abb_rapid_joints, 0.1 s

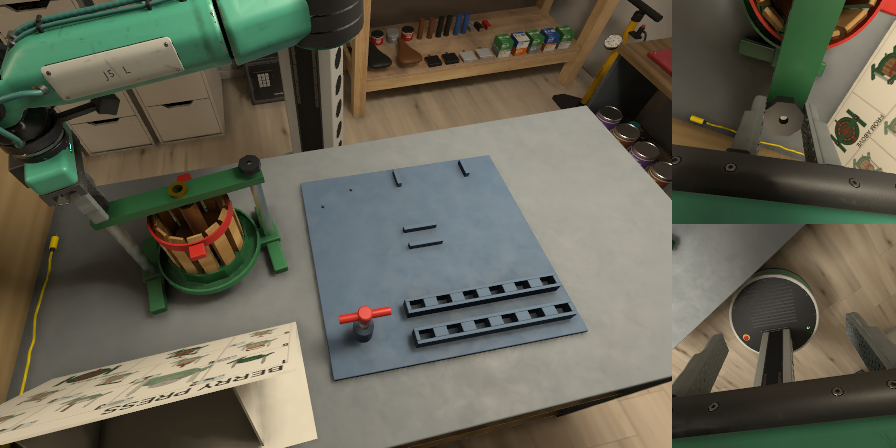R joints 94 42 -81 132 -80 97 -90, 401 -135 330, 0 0 -100, 0 -100 0, 110. L joints 90 4 -94 59 92 -87 9, 703 -28 234, 0 1 -100, 72 69 1, 33. Torso joints 758. Base. Camera 923 426 684, -53 -18 -83, -30 95 -2
T_ROB_R: MoveAbsJ [93.7,41.9,-80.7,131.5,-80.1,97.0,-89.5], vmax, fine, tool0;
T_ROB_R: g_MoveTo 110.0;
T_ROB_L: MoveAbsJ [90.1,4.2,-94.2,59.1,91.8,-87.0,8.8], vmax, fine, tool0;
T_ROB_L: g_MoveTo 32.7;
Set_torso [758.0];
Set_base [0.0,0.0,0.0];

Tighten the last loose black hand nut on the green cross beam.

T_ROB_R: MoveAbsJ [93.7,42.1,-80.7,131.5,-80.1,97.0,-89.7], vmax, fine, tool0;
T_ROB_L: MoveAbsJ [90.1,3.9,-94.3,58.4,92.6,-86.6,-20.7], vmax, fine, tool0;
T_ROB_L: g_MoveTo 23.0;
Set_base [0.2,-0.2,0.0];
